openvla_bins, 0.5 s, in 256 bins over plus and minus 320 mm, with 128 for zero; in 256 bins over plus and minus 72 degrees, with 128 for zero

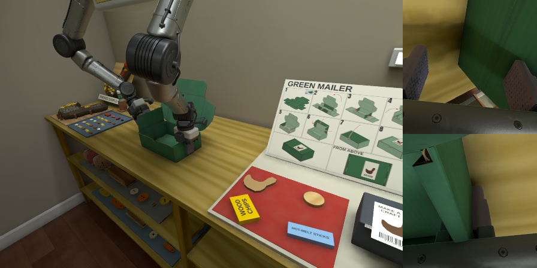R -54 66 880, 8 89 45, 75 25 -61, 9. L -273 -61 1026, 51 86 -1, 56 -34 -76, 90. Base. Camera 478, -7 -89 -45

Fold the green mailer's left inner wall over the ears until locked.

128 128 128 128 128 128 23 133 130 124 128 128 128 216 128 128 128
